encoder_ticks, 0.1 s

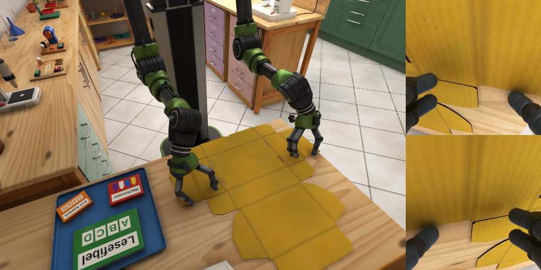R joints -2 11 83 -29 -67 -76, 655 -214 806, 50 26 -83, -13 97 22, 68, tips 0 -43 145, 12 42 147, -12 42 147. L joints -5 12 82 -29 -68 -75, 661 187 806, 49 -27 -83, 16 96 -23, 69, tips 0 43 145, 12 -43 147, -12 -43 147. Torso joints 636. Base. Camera 1006 -332 1407, -68 26 -69, 40 92 -5
2022,2176,2998,1721,1280,1184,68,0,-43,145,12,42,147,-12,42,147,1990,2188,2983,1718,1275,1198,69,0,43,145,12,-43,147,-12,-43,147,636,0,0,2048

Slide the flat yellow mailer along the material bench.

2020,2094,3095,1733,1255,1174,71,0,-45,145,12,43,147,-12,43,147,1987,2105,3083,1729,1250,1189,72,0,46,146,12,-43,147,-12,-43,147,635,0,0,2048
